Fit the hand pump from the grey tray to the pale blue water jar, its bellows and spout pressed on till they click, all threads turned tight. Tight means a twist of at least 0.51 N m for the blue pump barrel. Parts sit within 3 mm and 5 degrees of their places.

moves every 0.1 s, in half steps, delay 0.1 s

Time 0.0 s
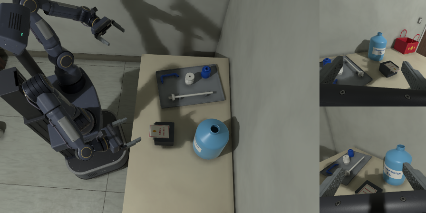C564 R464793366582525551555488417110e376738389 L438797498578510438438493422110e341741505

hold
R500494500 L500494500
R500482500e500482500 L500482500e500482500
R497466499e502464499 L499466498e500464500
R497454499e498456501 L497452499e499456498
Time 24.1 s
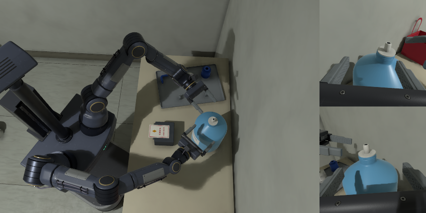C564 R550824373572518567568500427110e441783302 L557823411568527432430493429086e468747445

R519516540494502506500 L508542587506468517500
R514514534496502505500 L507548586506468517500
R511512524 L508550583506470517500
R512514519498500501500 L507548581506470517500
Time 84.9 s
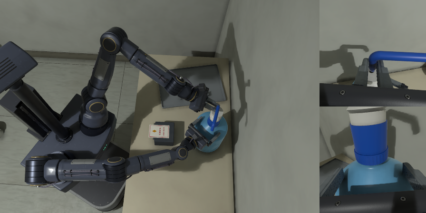C564 R558833383572520566567500426110e446794321 L560787386583550476469505405014e449730439

L502506499502494499500
L498510501
L497510499
L497510499
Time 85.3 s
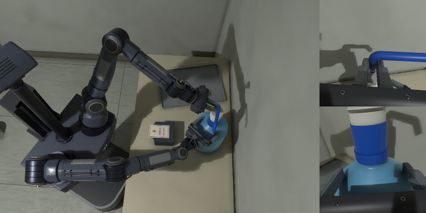C564 R558833383572520566567500426110e446794321 L561790386584550479472507404014e451731438

L496508498
L496508498
L494510499
L494510499
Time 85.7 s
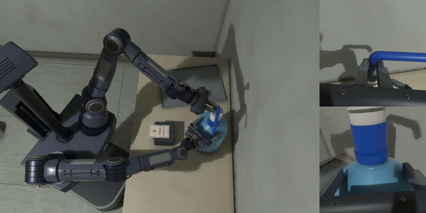C564 R558833383572520566567500426110e446794321 L561792386584550479472507404014e452732438

L496510498
L497514499
L496518500
L496524500
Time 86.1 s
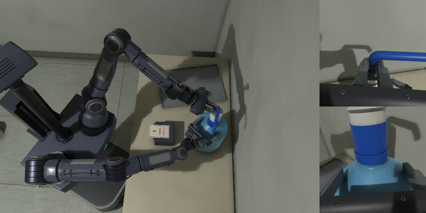C564 R558833383573520566567500426110e446794321 L561792386585549479472506404014e452732438

L497528499
L497532499
L496530500500500504500
R499498498500500500500 L499498498500500500500
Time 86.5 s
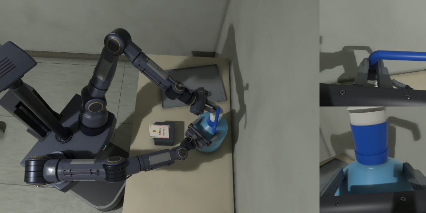C564 R558833383573520566567499426110e446794321 L561793386586547479472507404014e453732439

hold
L499498498501500502500
hold
hold
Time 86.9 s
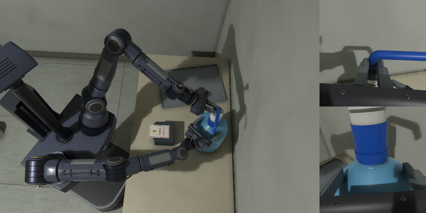C564 R558833383573520566567499426110e445794321 L561793386585547478472506404014e452732439

hold
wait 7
L494498499
hold
hold
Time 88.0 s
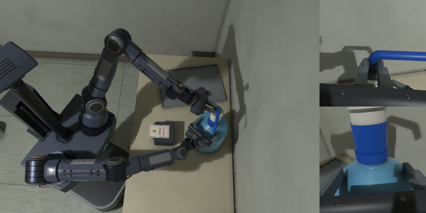C564 R558833383572520566567499426110e445794320 L561793386585547479472506404014e452732439

hold
hold
L497496499
hold
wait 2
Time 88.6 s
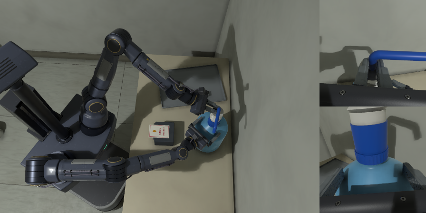C564 R558833383573520566567500426110e446794321 L562793386585548479472506404014e452732438

hold
L497498499
hold
R496500500
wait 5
L497498499500500500522
hold
hold
hold
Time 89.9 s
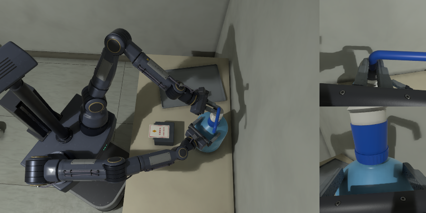C564 R558833383573520566567499426110e446794321 L562792386585548478472506404026e452732439

hold
hold
R497496499 L493496500
R497486499 L476488503
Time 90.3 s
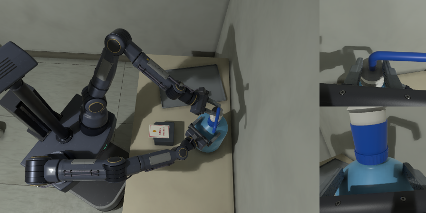C564 R558833383573520566567499426110e446794321 L561792386585548478472506404036e452732438

R492474495 L459478510
R477472482 L445468511
R462476467 L438464511
R452482457498500504500 L437464509
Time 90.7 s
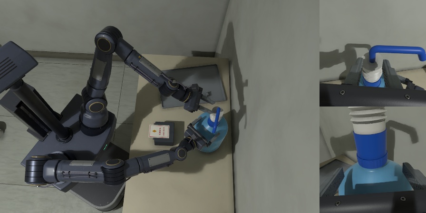C564 R553828378573521566567499426110e444787313 L549786388585547478472506404036e439726436

R442486454494500506500 L438464511
R432488446489500512500 L444466509
R427492437486498519500 L449470506502500499500
R424494432482500521500 L458478505
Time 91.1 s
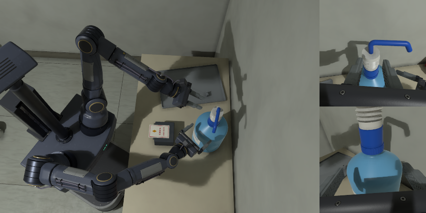C564 R541826367570531564567500426110e437773298 L539779390585547479472507404036e423721432

R427494437482500521500 L470484505500500500500
R443494448486500516500 L485490502
R459496462490500511500
R478498481495500508500
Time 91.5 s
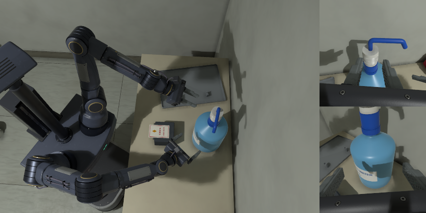C564 R529825356566545559567500426110e428757297 L535777391585547479472507404036e418720431

R492498495
hold
hold
hold
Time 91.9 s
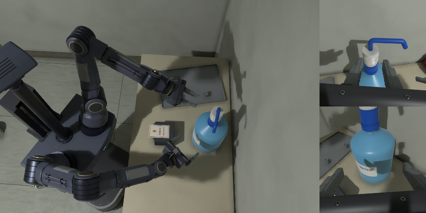C564 R528825355566547559567500426110e427755298 L536778390585547479472507404036e418720431

hold
hold
hold
hold
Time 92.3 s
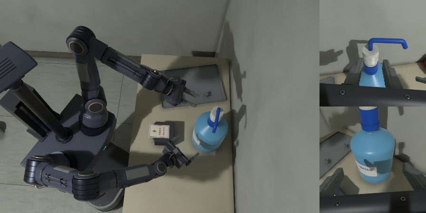C564 R528825355566547559567500426110e427755298 L536778390585547479472507404036e418720431

hold
hold
